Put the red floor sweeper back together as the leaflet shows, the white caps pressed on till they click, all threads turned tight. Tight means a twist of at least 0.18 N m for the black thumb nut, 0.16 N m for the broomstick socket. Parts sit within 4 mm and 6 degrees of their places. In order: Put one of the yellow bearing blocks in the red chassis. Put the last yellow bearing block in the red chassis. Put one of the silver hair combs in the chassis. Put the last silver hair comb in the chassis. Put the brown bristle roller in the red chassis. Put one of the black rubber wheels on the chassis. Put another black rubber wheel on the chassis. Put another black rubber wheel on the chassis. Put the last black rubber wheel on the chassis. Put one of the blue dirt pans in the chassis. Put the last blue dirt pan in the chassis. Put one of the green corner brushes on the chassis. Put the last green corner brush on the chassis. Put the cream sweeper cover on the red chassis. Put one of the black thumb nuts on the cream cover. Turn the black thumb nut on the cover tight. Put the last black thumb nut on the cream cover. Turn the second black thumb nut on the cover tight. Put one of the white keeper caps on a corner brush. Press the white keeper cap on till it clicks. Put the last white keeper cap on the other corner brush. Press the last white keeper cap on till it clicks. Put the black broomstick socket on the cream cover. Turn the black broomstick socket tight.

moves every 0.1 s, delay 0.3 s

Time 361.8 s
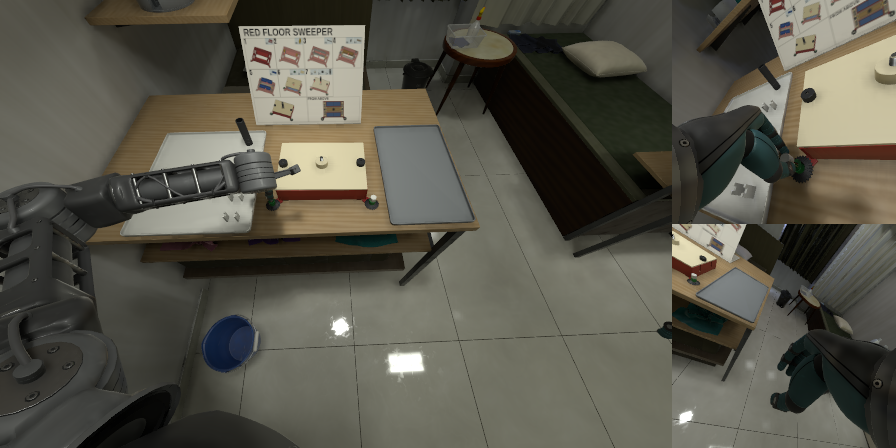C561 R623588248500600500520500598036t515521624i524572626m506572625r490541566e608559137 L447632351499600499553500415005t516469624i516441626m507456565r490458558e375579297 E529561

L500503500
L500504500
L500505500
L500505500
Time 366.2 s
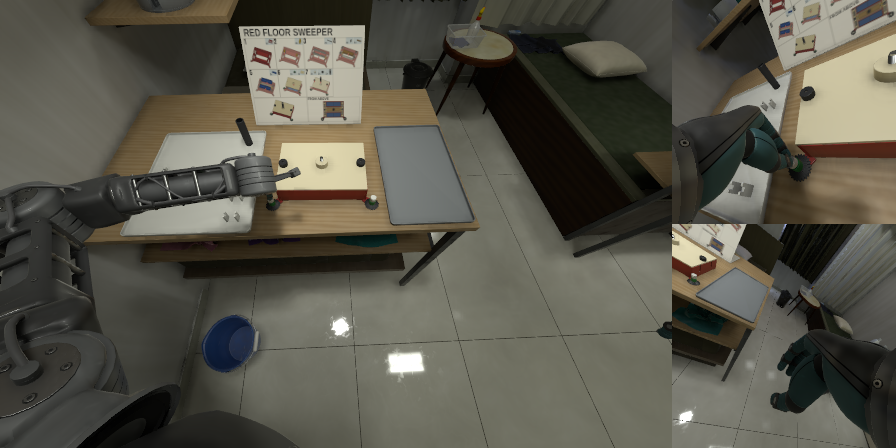C561 R623588248500600500520500598036t515521624i524572626m506572625r490541566e608559137 L447633350500600500553500415000t515459625i517447626m506456572r490459563e374578297 E529561

L499514498m500500497r500499498
L500500499500500500500
L501499498499500500500
hold
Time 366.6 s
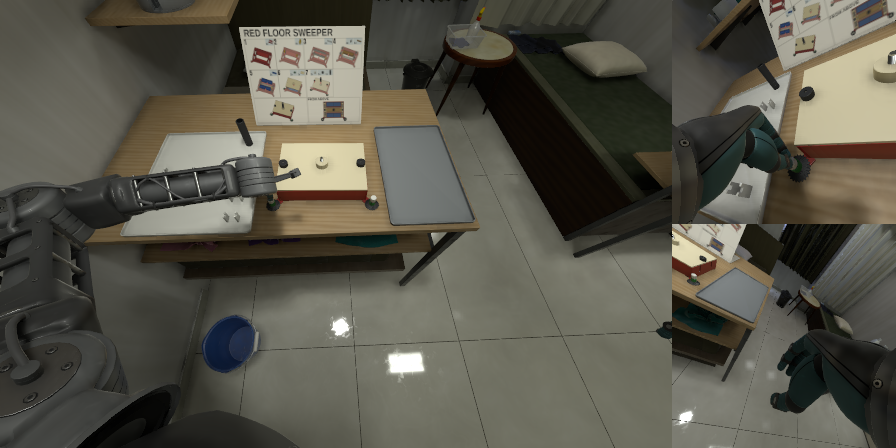C561 R623588248500600500520500598036t515521624i524572626m506572625r490541566e608559137 L447634351500600501553501415000t514461626i517448625m506456568r490459560e374579296 E529561

hold
hold
hold
L498499499500500501500
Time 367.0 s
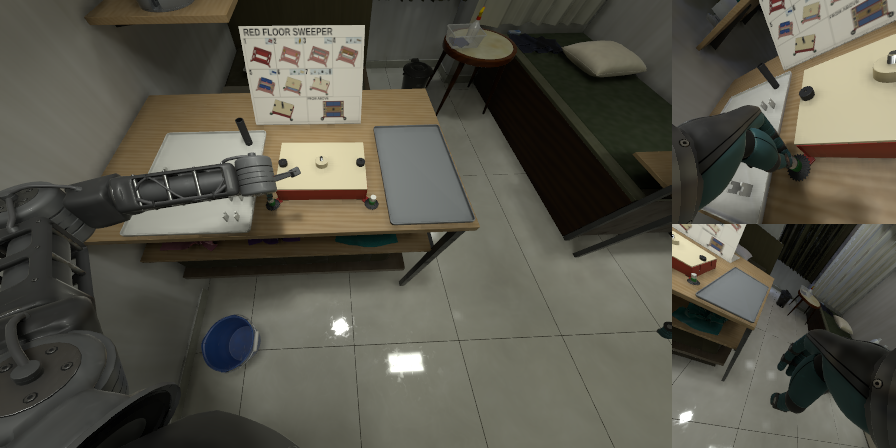C561 R623588248500600500520500598036t515521624i524572626m506572625r490541566e608559137 L447633350501600500553500415000t514458625i517448625m506456567r490458560e374579297 E529561

L498498499
Lt501496498i500502499m500500502r500500501
Lt501507499i499492500m500500505r500501504
Lt501515500i499487500m500500502r500501505
Li499487500m500500502r500501505
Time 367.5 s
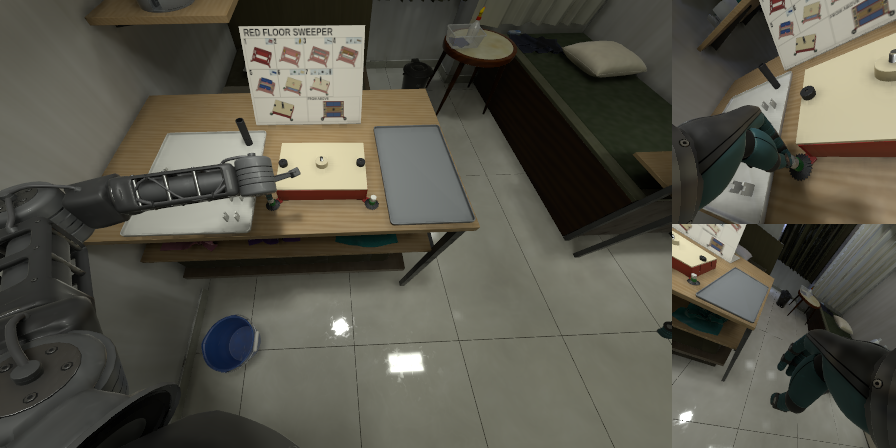C561 R623588248500600500520500598036t515521624i524572626m506572625r490541566e608559137 L447633350500600500553500415000t514458625i516447625m506456568r490458560e374579296 E529561

Lt500509500m500500502
hold
Lm500500502
Lm500500502
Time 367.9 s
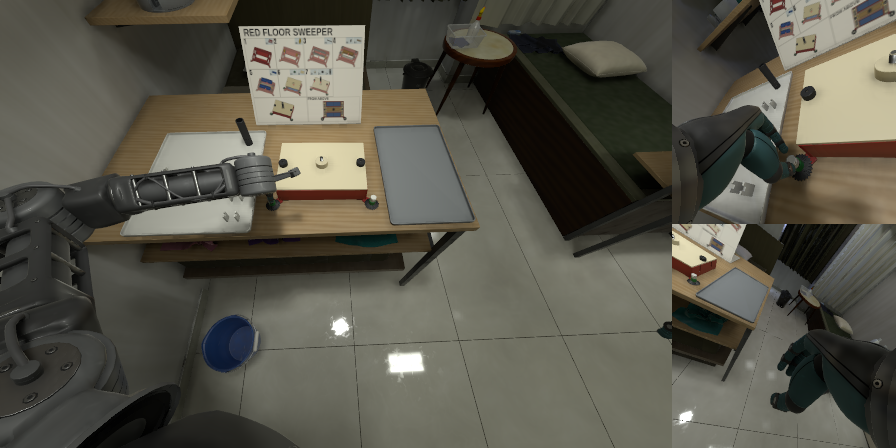C561 R623588248500600500520500598036t515521624i524572626m506572625r490541566e608559137 L447633350500600500553500415012t515472625i516434625m507456572r490460566e374579296 E529561

L500504500
L500507500
L500509500
L500508500
hold
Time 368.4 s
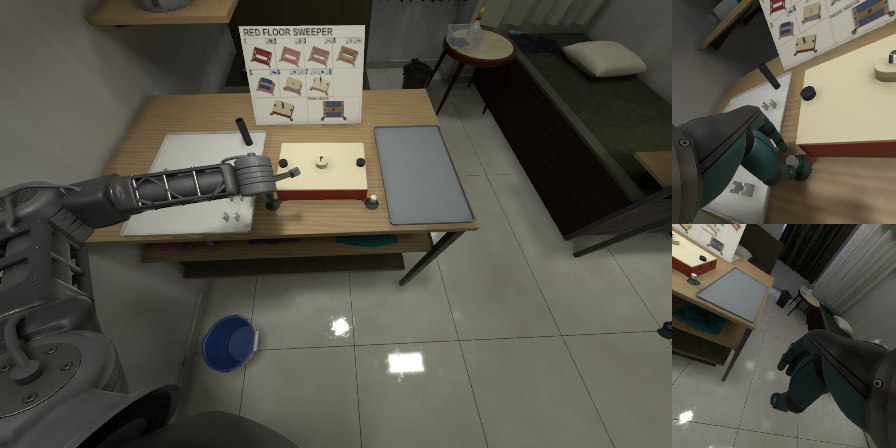C561 R623588248500600500520500598036t515521624i524572626m506572625r490541566e608559137 L447634350500600500553500415013t515473624i515433625m507456574r490460566e374579297 E529561

hold
L500500500
Lt500495500i500503500
hold
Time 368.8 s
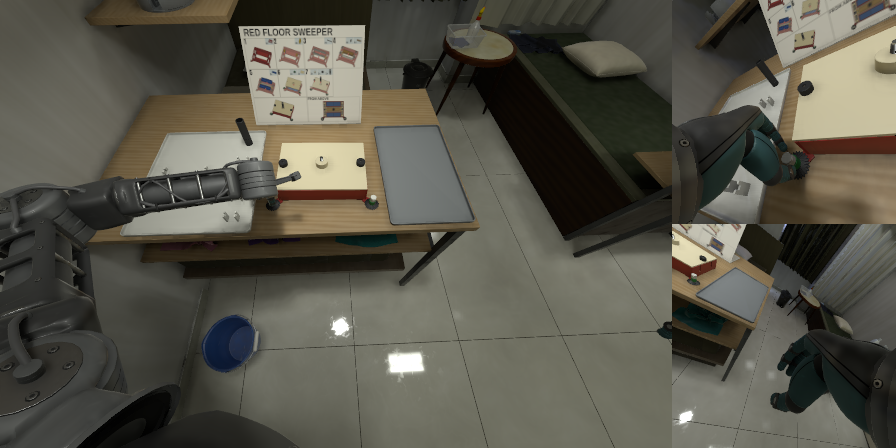C561 R623588248500600500520500598036t515521624i524572626m506572625r490541566e608559137 L447636350500600500553500416013t515473624i515433625m507456574r490460566e374579296 E529561

Li500503500
Lt500499500i500503500
Lt500501500i500503500
Li500503500
L500500500i500504500
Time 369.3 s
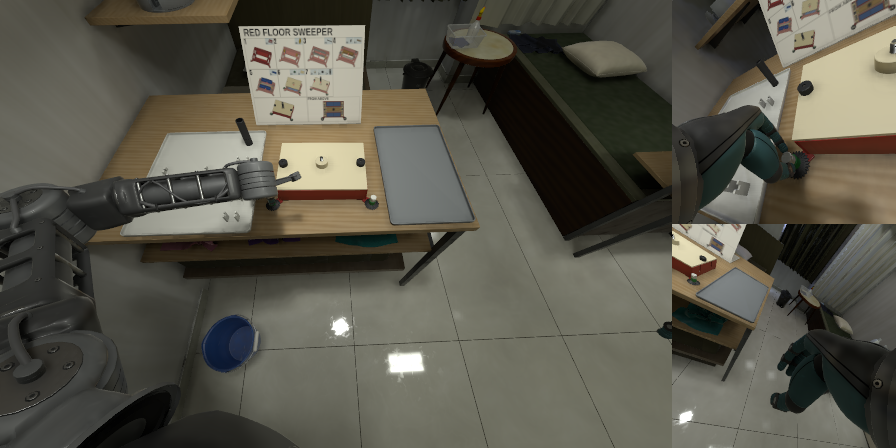C561 R623588248500600500520500598036t515521624i524572626m506572625r490541566e608559137 L447636350500600500553500415008t515469624i516437625m507456574r490460566e374579296 E529561

hold
Lt500497499i500501499
Lt501493498i501505498m500500498r500500498
Lt501489497i502509497m500500497r500500497
Lt500491498m500500497r500500497
L500499500m500500497r500500497
L500498500t501492498m500500497r500500497
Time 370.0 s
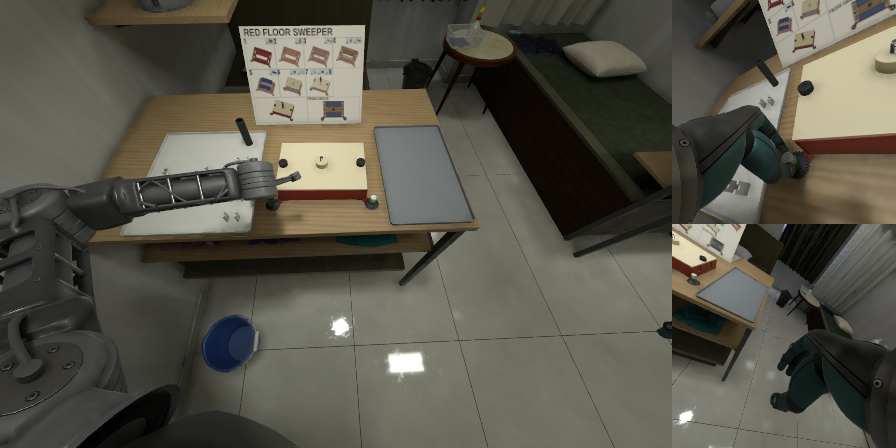C561 R623588248500600500520500598036t515521624i524572626m506572625r490541566e608559137 L447636350500600500553500415005t515468624i516439625m507456572r490460564e374579296 E529561

Lm500500497r500500497
L501498500t501491498i501510497m500500497r500500497
L501497500m500500497r500499497
Lm500500497r500499497
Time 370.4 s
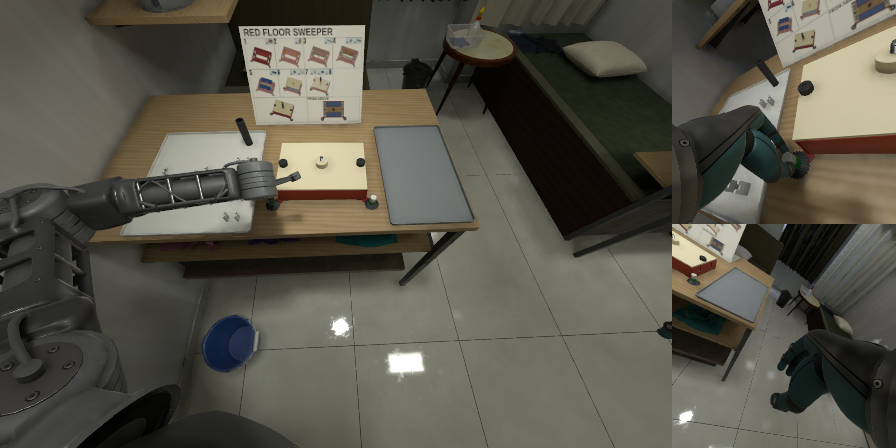C561 R623588248500600500520500598036t515521624i524572626m506572625r490541566e608559137 L446636350500600500553500415005t515468624i516439625m507456569r490460560e374579296 E529561

L500498501t501491497m500500497
hold
Li501511496m500499498r500499499
L500500500
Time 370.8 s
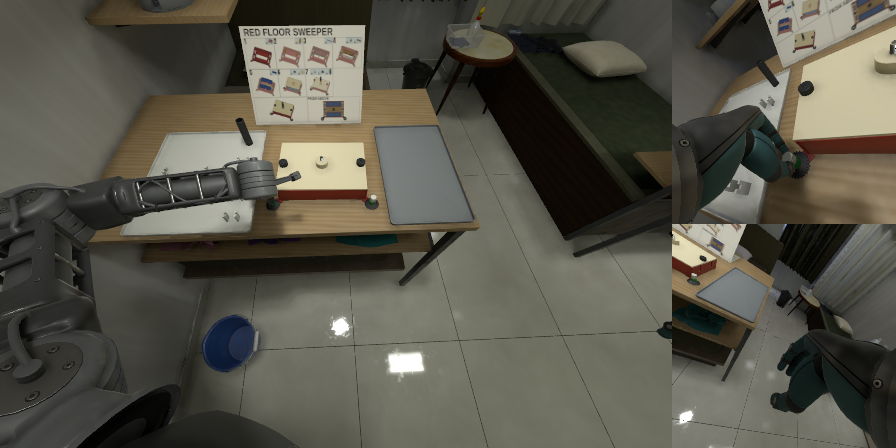C561 R623588248500600500520500598036t515521624i524572626m506572625r490541566e608559137 L447636350500600500553500415005t515468624i516439625m507456564r490459557e374579296 E529561

hold
hold
hold
L500500500
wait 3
Lt501493498i501507498r500499500
Lt500498500i500502500r500499500
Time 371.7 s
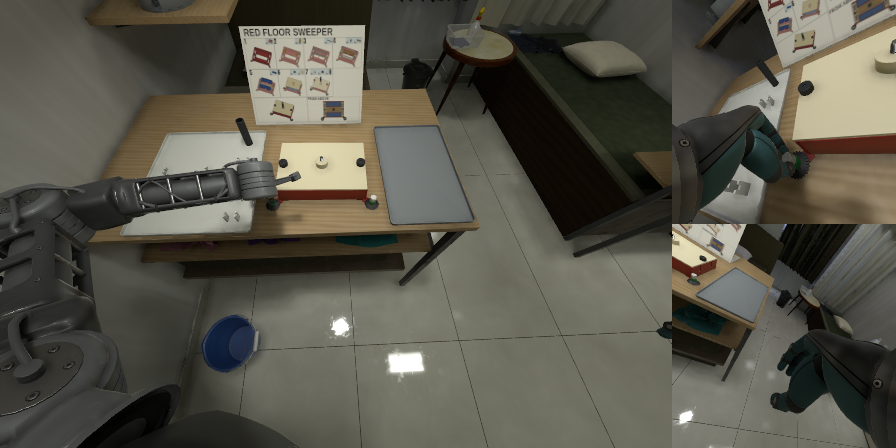C561 R623588248500600500520500598036t515521624i524572626m506572625r490541566e608559137 L447636350500600500553500415007t515469624i515439625m507455563r490457556e374579296 E529561

Lt500501500i500499500r500501500
Lt500503500i500497500r500501500
Lt500504500i500496500
Li500497500
Li500498500m500502503r500501504
Lt500501500i500498500m500500506r500501505
L500497500t500501500m499500506r500501505
L500486500m500502504r500501506
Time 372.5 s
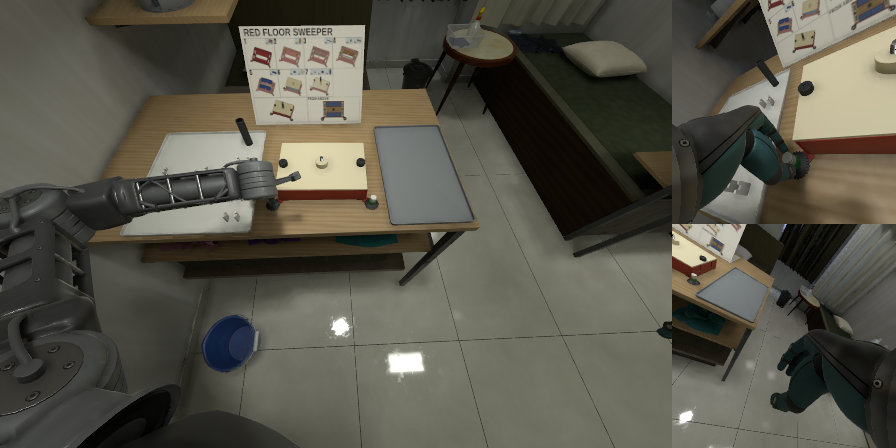C561 R623588248500600500520500598036t515521624i524572626m506572625r490541566e608559137 L447636350500600500553500415012t515472624i515435625m507455563r490458556e374579296 E529561

L500474500m500502504
L500464501m500501504
L500461501m500500502r500500501
L500466500m500499502
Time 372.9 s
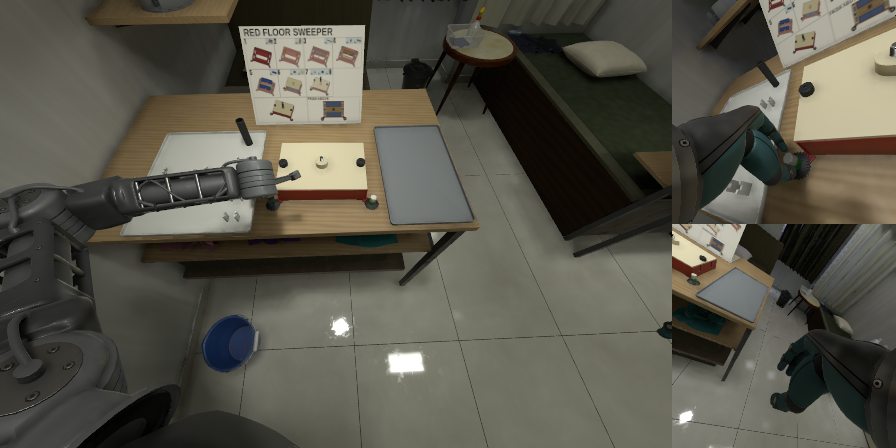C561 R623588248500600500520500598036t515521624i524572626m506572625r490541566e608559137 L447632350500600500553500415013t515473624i516433625m507457570r490460564e374578296 E529561

L500475500
L500487500
hold
hold
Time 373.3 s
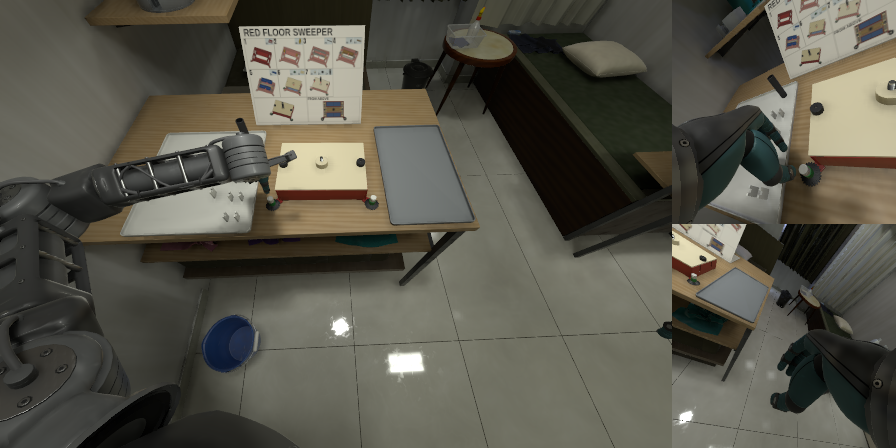C561 R623588248500600500520500598036t515521624i524572626m506572625r490541566e608559137 L447618350500600500553500415013t515473624i516433625m507457573r490460566e374575297 E529561

hold
Lt500502501i500497501m499500502
Lt500511502i500488502m499499513
Lt500524502i502475502m498488534
Lt500532499i506469499m499458546
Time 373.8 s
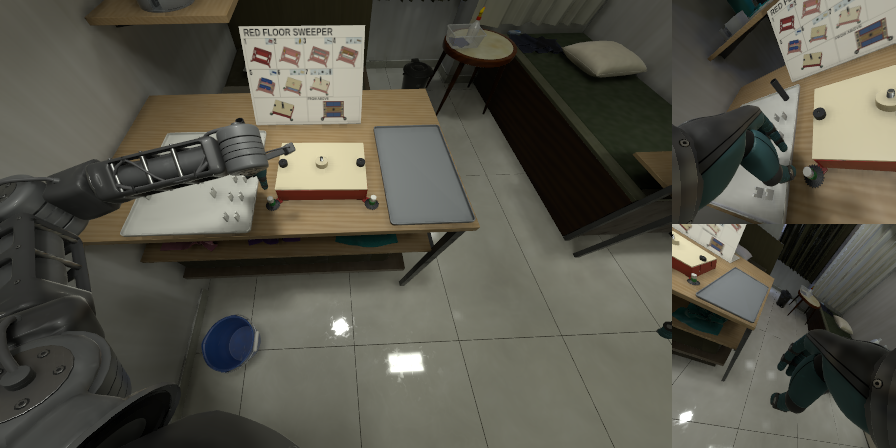C561 R623588248500600500520500598036t515521624i524572626m506572625r490541566e608559137 L447616350500600500553500415016t515475625i516431626m506457576r490460566e374575297 E529561

Lt500527496i505477497m499447535
Li506487497m502457515
Lm502475501
Lm501487500
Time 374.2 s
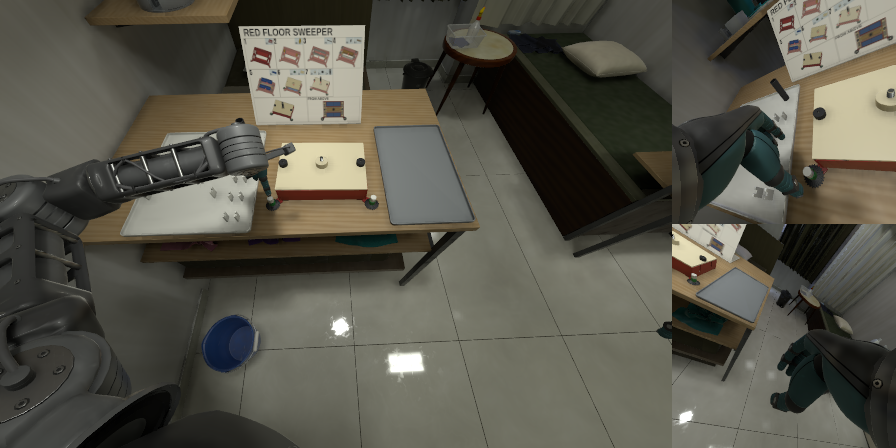C561 R623588248500600500520500598036t515521624i524572626m506572625r490541566e608559137 L447616350500600500553500415088t515509624i521399626m505412625r490460566e374575297 E529561

Lm500493500
Lm500497500
hold
hold
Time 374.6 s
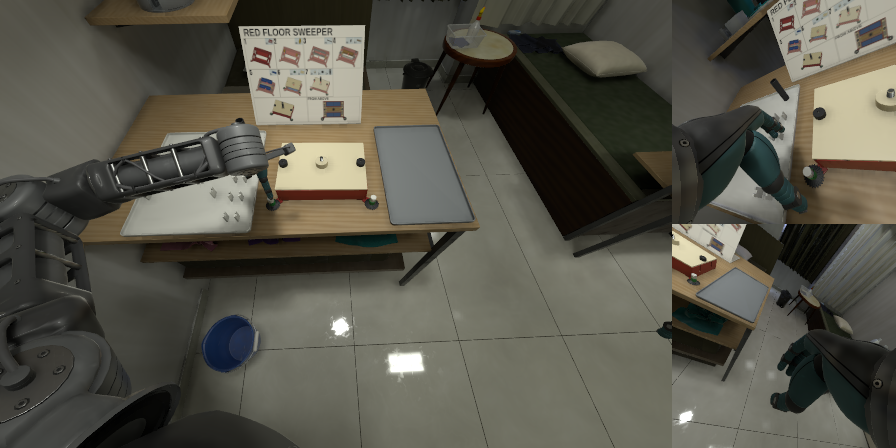C561 R623588248500600500520500598036t515521624i524572626m506572625r490541566e608559137 L447616350500600500553500415096t515512623i524395624m506394625r490460566e374575297 E529561

L497499508500499500500t500494502i500503501m500504500
L493498516500498500500t500481502i500512501m500512500
L489496526500497500500m500512500
L485496533500497500500i500510500m500512500
L481495541500496500500t500490500i500510500m500512500
L479494547500495500500t500489500i500511500m500512500
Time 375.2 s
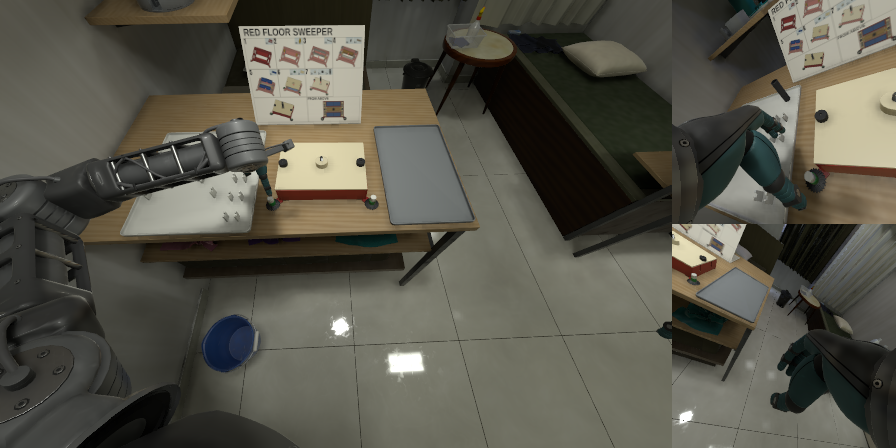C561 R623588248500600500520500598036t515521624i524572626m506572625r490541566e608559137 L445615354500600500555500416082t515500625i524404626m506402625r490460566e374575297 E529561

L478493550501494500500t500495500i500510500m500512500
L478493551501495501500t500497500i500509500m500505500e512500510
L477494551501495501500t500498500i500504500m500505500e515498512
L476493551501494500500i500503500e519500514
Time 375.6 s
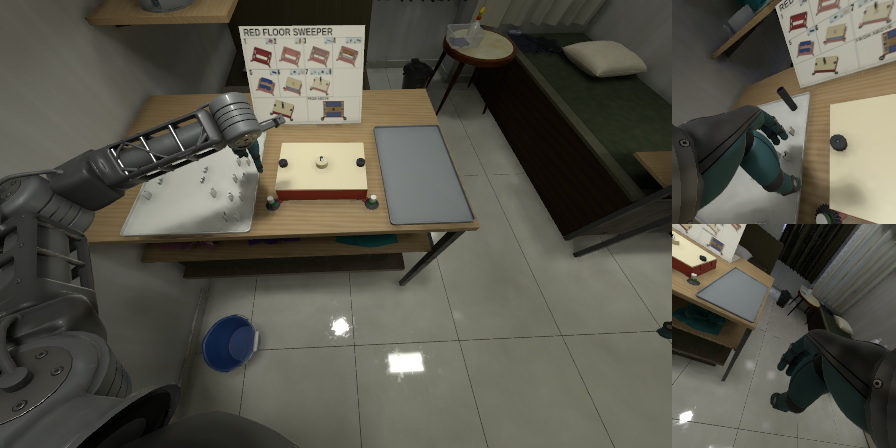C561 R623588248500600500520500598036t515521624i524572626m506572625r490541566e608559137 L437613371500600499560499420054t515486625i524417626m506417625r490460566e377576300 E529561

L477494551501494500500t501494499i500504499m500505499
L478495551501495500500t500500499i500502500m500501500
L478496550501495501500t500501500i500500499
L478498548501495501500t500502500i500499500
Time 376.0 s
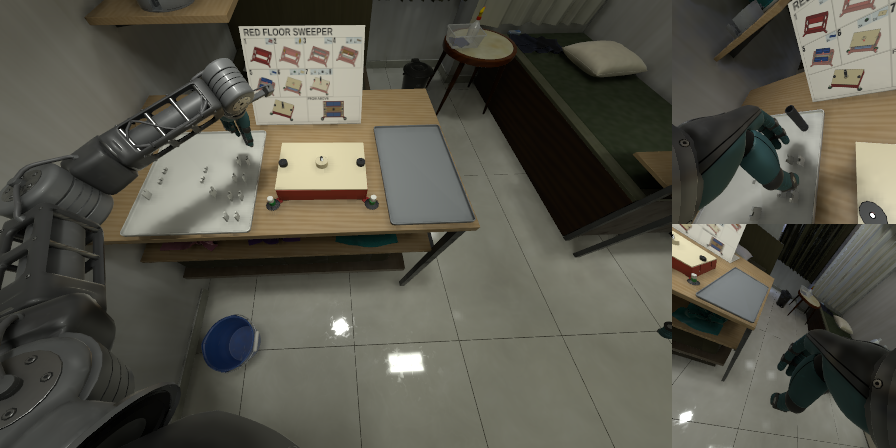C561 R623588248500600500520500598036t515521624i524572626m506572625r490541566e608558137 L427610392500600499566499425045t515483625i524423626m506423625r490460566e385576306 E529561

L482502541501496500500i500499500
L486507533501496500500
L491511521
L496513511
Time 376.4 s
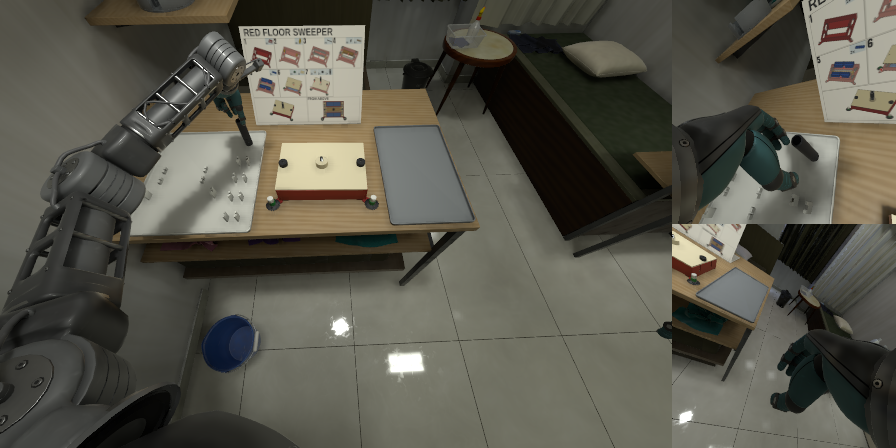C561 R623588248500600500520500598036t515521624i524572626m506572625r490541566e608559137 L418609412500600498571499430044t515483624i524424625m506424625r490460566e399575313 E529561

L498510504
hold
hold
hold
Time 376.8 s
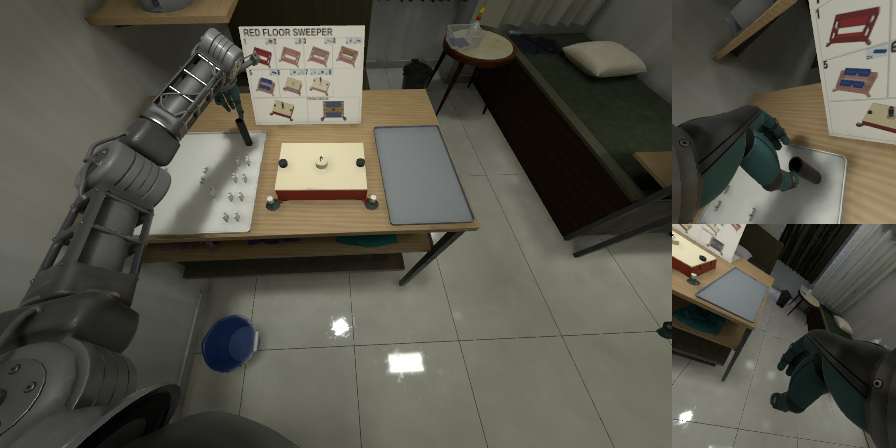C561 R623588248500600500520500598036t515521624i524572626m506572625r490541566e608559137 L414614419500600499573499432044t515483624i524424625m506424625r490460566e405575315 E529561

hold
L501504499
L501508498
L501513497
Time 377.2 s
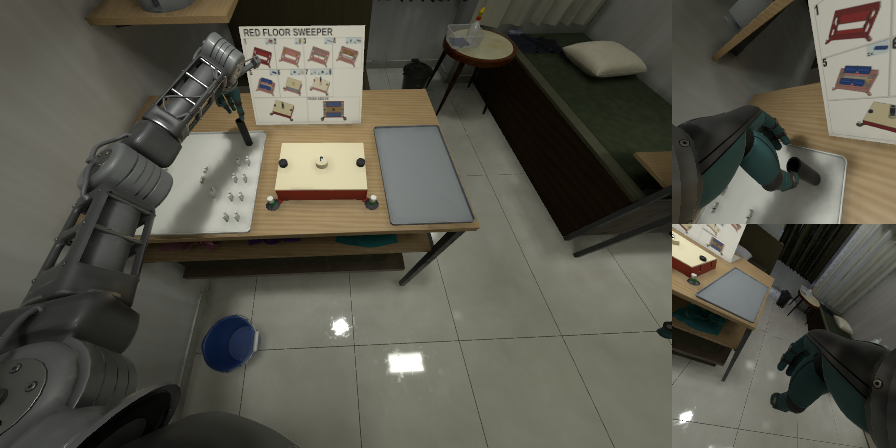C561 R623588248500600500520500598036t515521624i524572626m506572625r490541566e608559137 L414614419500600499573500432044t515483624i524424625m506424625r490460566e405576315 E529561

L501515497
L501516499
L500515500
L500513500
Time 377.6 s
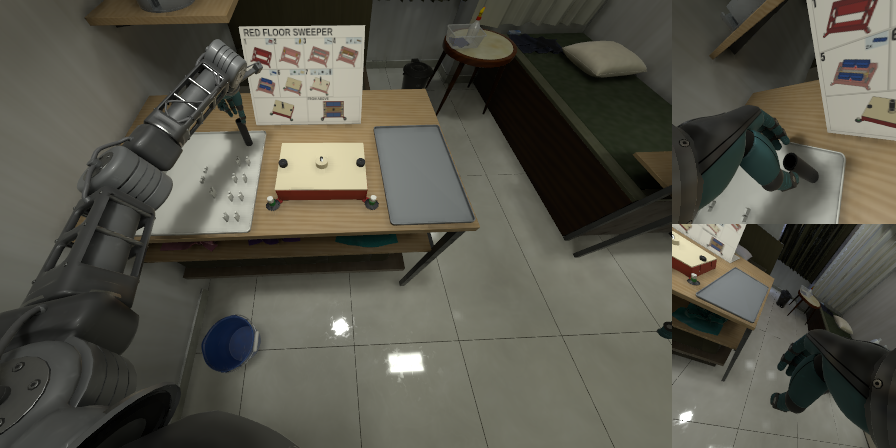C561 R623588248500600500520500598036t515521624i524572626m506572625r490541566e608559137 L415619418500600499573500432044t515483624i524424625m506424625r490460566e404578314 E529561

L500509500
L500505500
L500502500
hold
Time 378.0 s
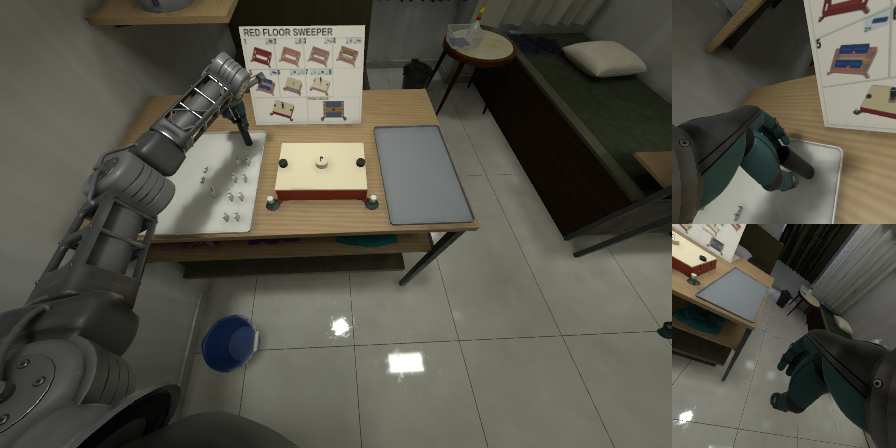C561 R623588248500600500520500598036t515521624i524572626m506572625r490541566e608559137 L415624418500600499573500432044t515483624i524424625m506424625r490460566e404580314 E529561

Lt500495500i500505500m500505500
hold
Li500505500m500505500
Lt500496500i500505500m500505500
Li500505500m500505500
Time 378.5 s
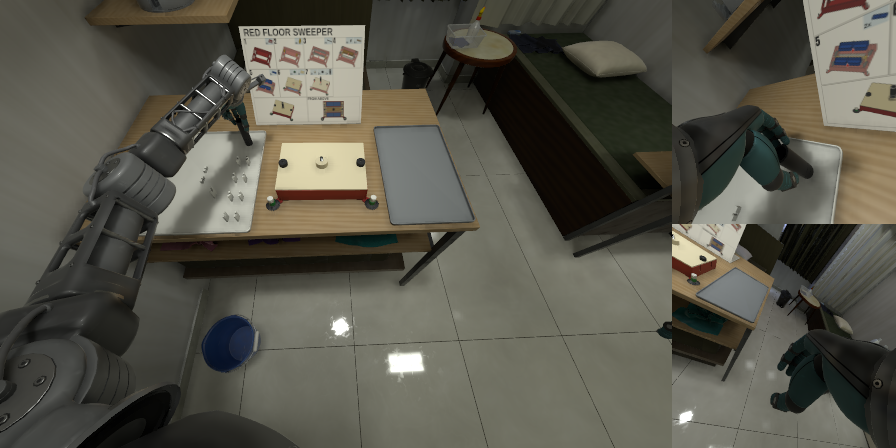C561 R623588248500600500520500598036t515521624i524572626m506572625r490541566e608559137 L415625418500600499573500432037t515480624i524427625m506428625r490460566e404580314 E529561

Lt500497500i500505500m500505500
Lt500496500i500505500m500505500
Lt500496500i500505500m500505500
Lt500496500i500505500m500505500
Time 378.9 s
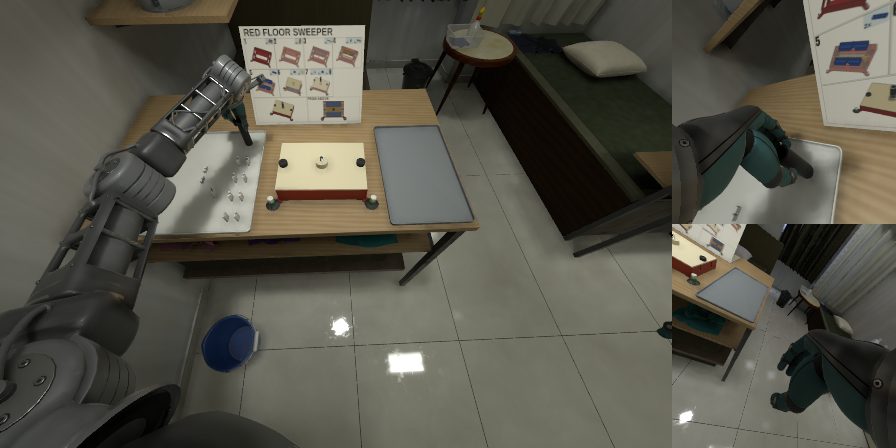C561 R623588248500600500520500598036t515521624i524572626m506572625r490541566e608559137 L415625418500600499573500432029t515476624i524433625m506433625r490460566e404580314 E529561

Lt500499500i500501500m500501500
Lt500493498i499502499m500502498r500500499
Lt501487497i499505498m500505497r500500497
Lt501485496i499507498m500507497
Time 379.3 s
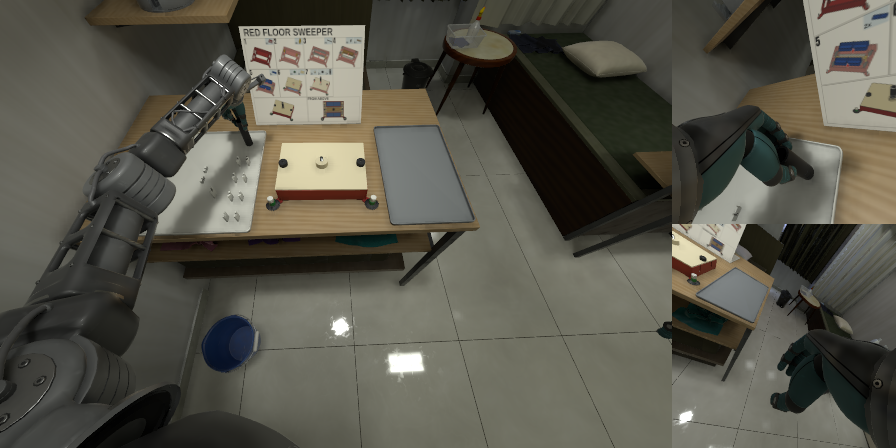C561 R623588248500600500520500598036t515521624i524572626m506572625r490541566e608559137 L415625418500600499573500432022t515475625i524437626m506437626r490460566e404580314 E529561

Lt501487497r500500497
Lt501486497i499508498m500507498r500500497
hold
Lt501486496r500500497
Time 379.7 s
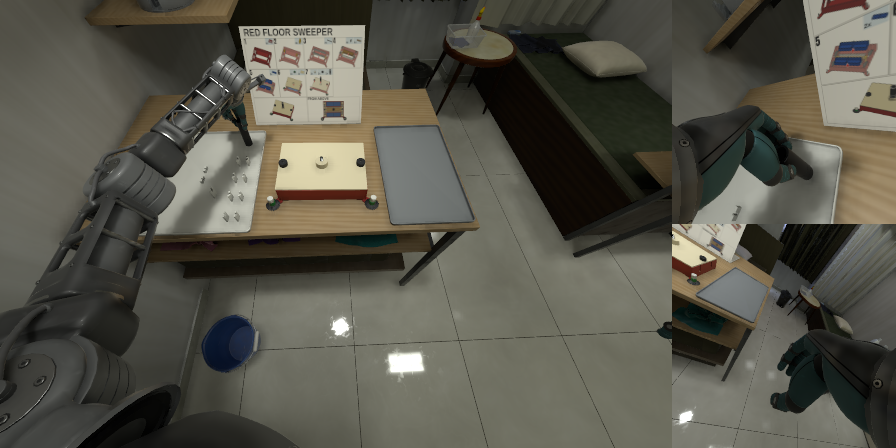C561 R623588248500600500520500598036t515521624i524572626m506572625r490541566e608559137 L415625418500600499573500432020t515472624i524437625m506437625r490460563e404580314 E529561

L500498500
L501490500r500499497
L504480498e497489501
L515474492
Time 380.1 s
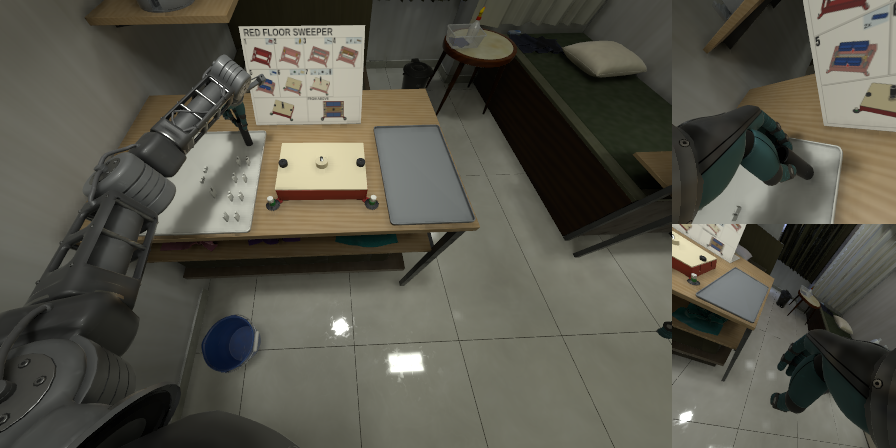C561 R623588248500600500520500598036t515521624i524572626m506572625r490541566e608559137 L415625418500600499573500432020t515472624i524437626m506437626r490460559e404580314 E529561

L527472485r500499499
L540476478
L548479474
L552482472r500498499
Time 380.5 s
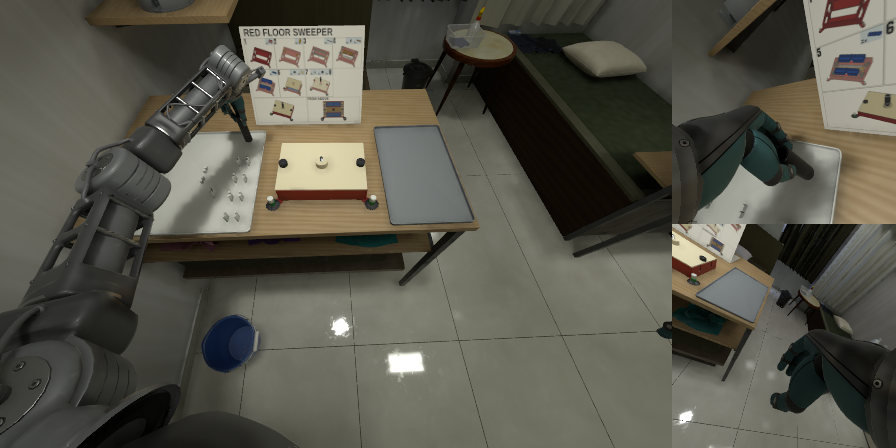C561 R623588249500600500520500598036t515521624i524572626m506572625r490541566e608559137 L419617416500600500573500432020t515472624i524437626m506437626r490459557e403577314 E529561

L552483471
L552484471
L552485472e519496506
L552485472
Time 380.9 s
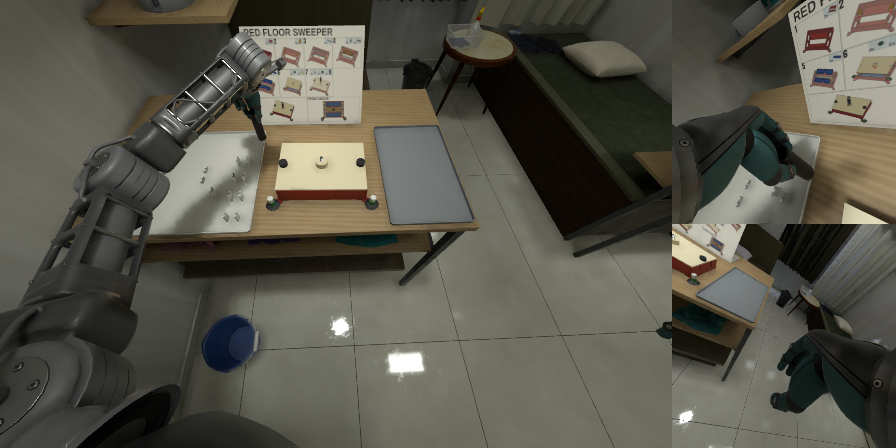C561 R623588248500600500520500598036t515521624i524572626m506572625r490541566e608559137 L438608406500600500573500432020t515472624i524437626m506437626r490457556e405577315 E529561

L552484472
L552485472
L551487473e528489505
L546493475e524480505
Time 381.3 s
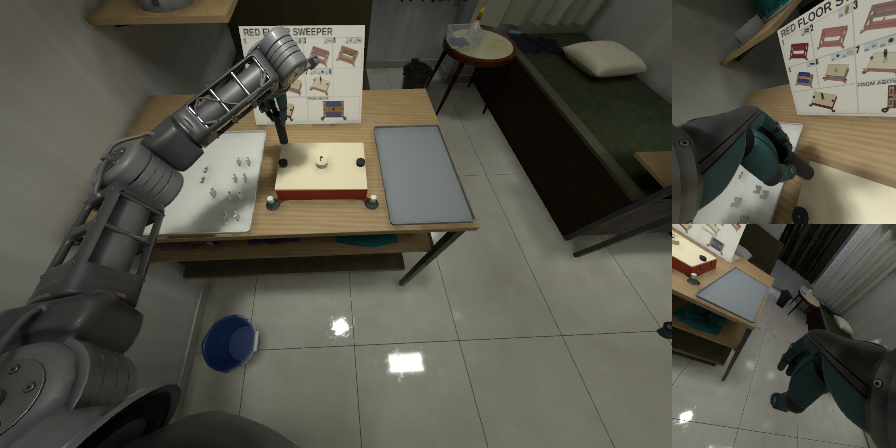C561 R623588248500600500520500598036t515521624i524572626m506572625r490541566e608559137 L460601394499600500573500432020t515472624i524437626m506437626r490456555e414576317 E529561

L538498479e518480503
L526507485e514490502
L514512492
L505510497
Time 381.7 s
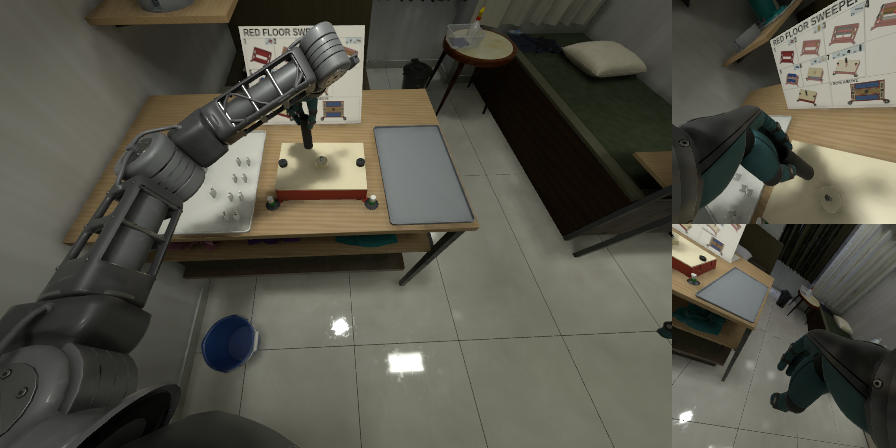C561 R623588248500600500520500598036t515521624i524572626m506572625r490541566e608559137 L480597383499600500573501432020t515472624i524437626m506437626r490456555e424570319 E529561

L501504499499500499500
hold
L500500501
hold
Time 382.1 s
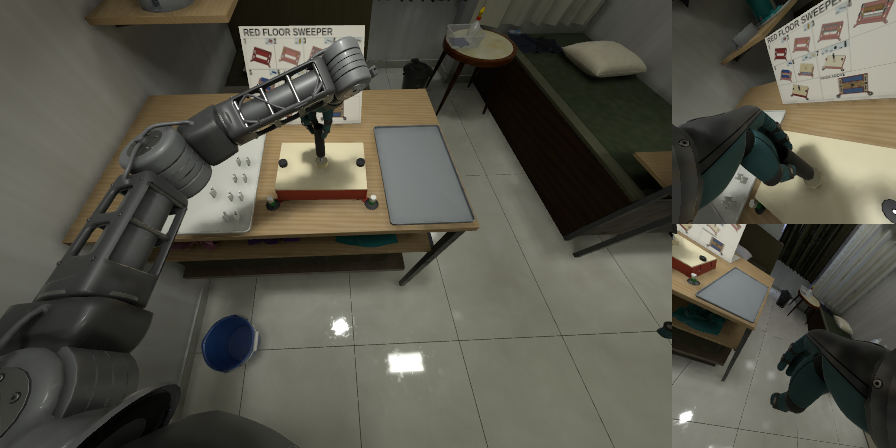C561 R623588248500600500520500598036t515521624i524572626m506572625r490541566e608559137 L485600380500600500573500432020t515472624i524437626m506437626r490456555e426570319 E529561

L500501499501500501500
L500501498
L500501497501500501500
L500500497502500500500
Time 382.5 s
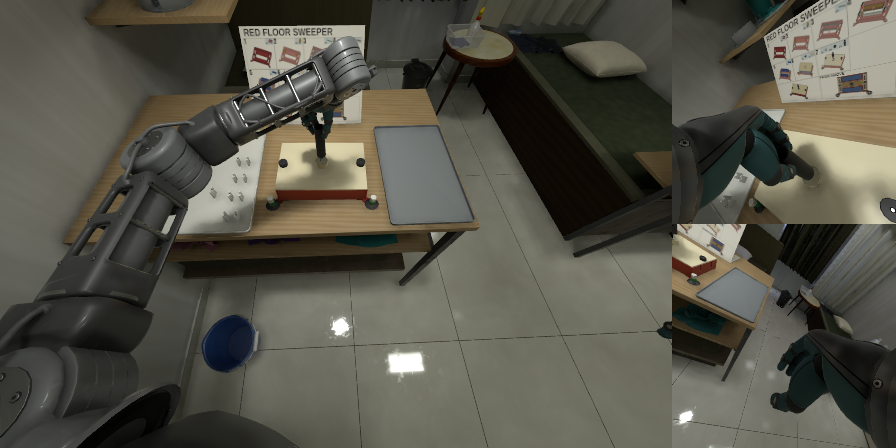C561 R623588248500600500520500598036t515521624i524572626m506572625r490541566e608559137 L485600380500600500573500432020t515472624i524437626m506437626r490456555e426570319 E529561

L500501498
L500503500
L500503501
L500503500
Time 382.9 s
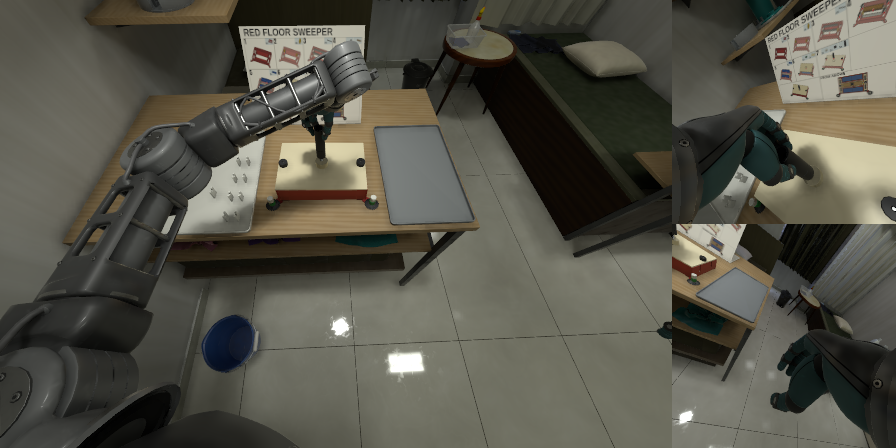C561 R623588248500600500520500598036t515521624i524572626m506572625r490541566e608559137 L486601379499600502573502432020t515472624i524437626m506437626r490456555e425571319 E529561

L500503500
L499504500
L500503500
L500503500
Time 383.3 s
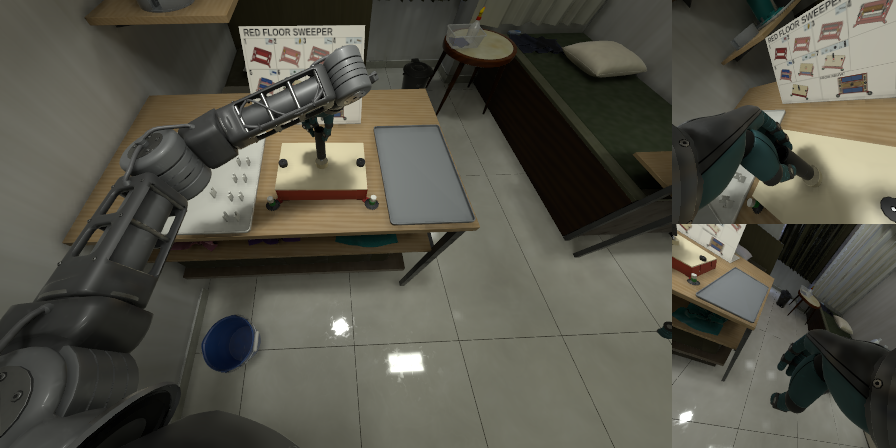C561 R623588248500600500520500598036t515521624i524572626m506572625r490541566e608559137 L486602379499600502573502432020t515472624i524437626m506437626r490456555e425571319 E529561

L500503500
L500503500
L500503500
hold
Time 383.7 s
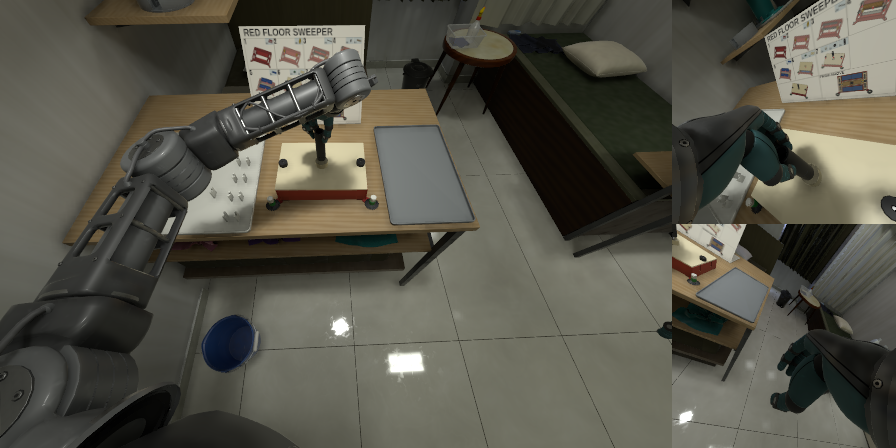C561 R623588248500600500520500598036t515521624i524572626m506572625r490541566e608559137 L486603379499600502573502432020t515472624i524437626m506437626r490456555e425572319 E529561

L500502500
L500500500
hold
hold
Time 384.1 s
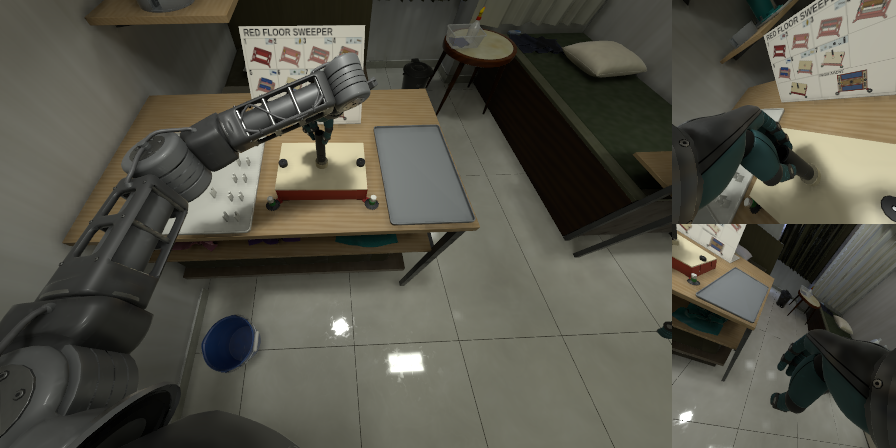C561 R623588248500600500520500598036t515521624i524572626m506572625r490541566e608559137 L486604380499600502573502432020t516472624i524437626m506437626r490456555e425573319 E529561

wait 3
L500500499500523500500t502486496i498509497m500508496
L500500499499546500500t502485496
L500499498499557500500
L501499498500558500500t500484496i498510497m499509497e449497488
L501500498500558500500t499483495i498511496
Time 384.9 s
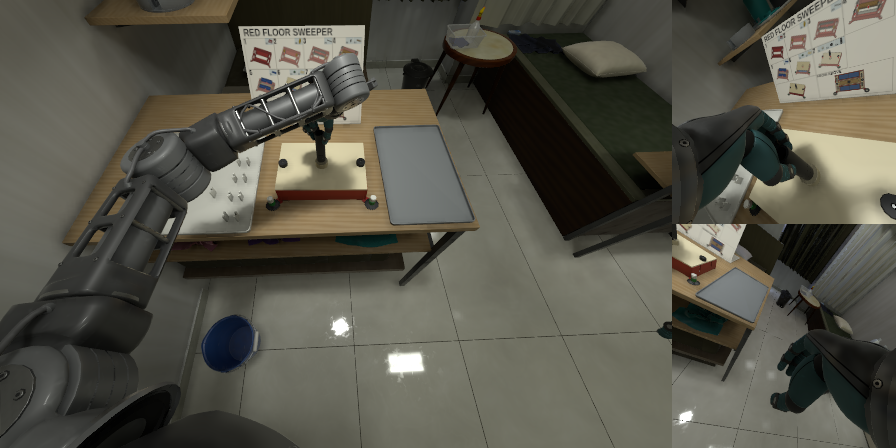C561 R623588248500600500520500598036t515521624i524572626m506572625r490541566e608559137 L485605380499600502549502413020t517472624i524437626m506438625r490456555e416573318 E529561

L501499498500557500500
L501500498499554500500t499485496m500510496e475499490
L501499498499551499500
L501499498499549499500
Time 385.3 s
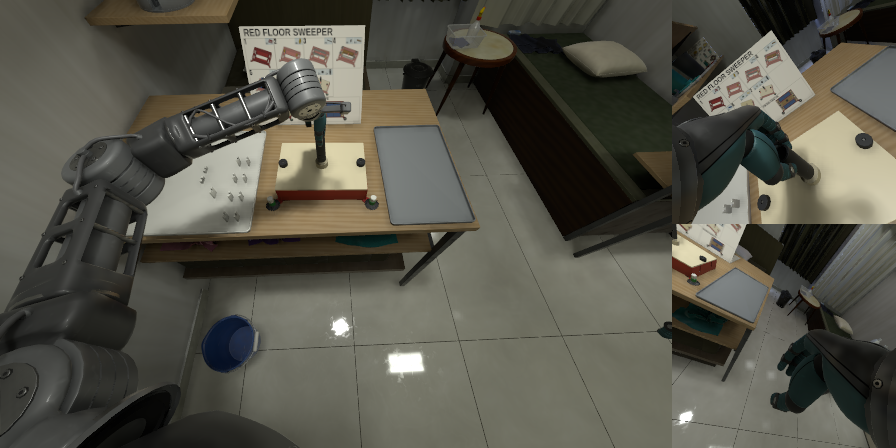C561 R623588248500600500520500598036t515521624i524572626m506572625r490541566e608559137 L485605380499600501471501404019t517471624i523436626m506437626r490456555e398572313 E529561

L500500499500548499500
L500500499500548500500t500487496i499511497m500510496
L500500499499549500500i499510497m500509496e525501510
L500500499499551501500t500488496
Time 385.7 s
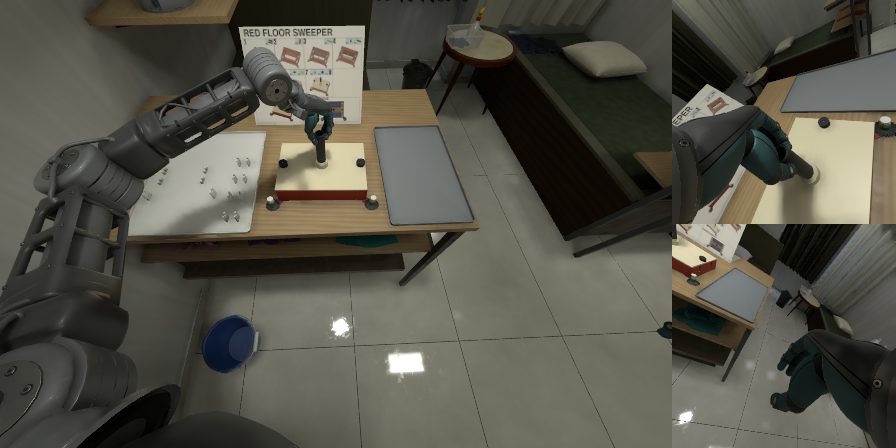C561 R623588248500600500520500598036t515521624i524572626m506572625r490541566e608559137 L486605380500600501421500439020t516471624i523436625m506437626r490456555e396573311 E529561

L500500499500553501500
L500500499500553501500t501486496
L500499499500537500500t501484495i498510497m500510496
L500499499500517500500t502482495i498510497
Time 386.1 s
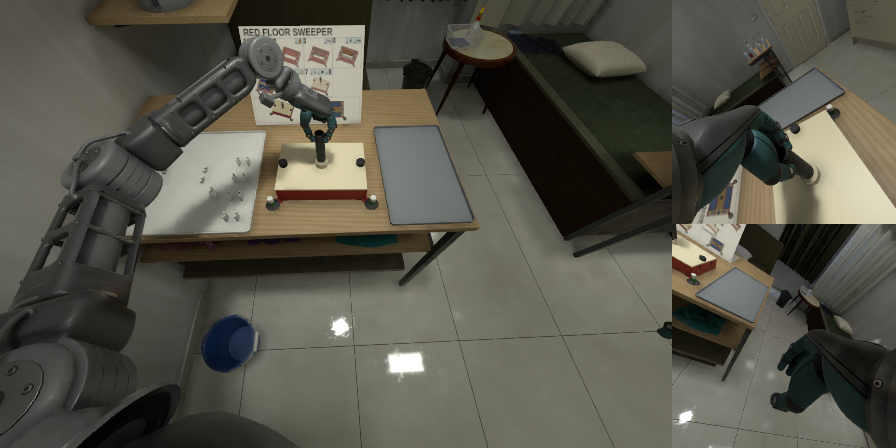C561 R623588248500600500520500598036t515521624i524572626m506572625r490541566e608559137 L486605380500600501400500505020t515472624i524437625m506437626r490456555e409574316 E529561

hold
hold
L500500500500500500500
hold
